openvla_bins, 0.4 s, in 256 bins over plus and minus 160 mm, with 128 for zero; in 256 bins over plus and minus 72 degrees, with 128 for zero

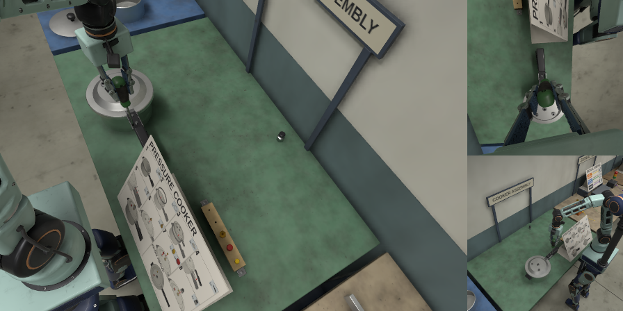R -297 -175 764, -11 50 86, -75 53 -40, 30. Base. Camera 1767, 10 -49 -86

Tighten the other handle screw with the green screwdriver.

129 125 123 130 117 110 39 128 128 128
